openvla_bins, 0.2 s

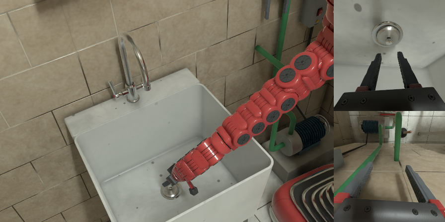R 466 -419 1585, 9 69 72, -91 34 -21, 80. L 10 280 1492, -27 35 89, -71 56 -44, 39. Camera 1342, -9 -69 -72

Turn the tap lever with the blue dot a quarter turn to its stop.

128 128 128 128 128 128 255 128 123 124 127 128 125 123
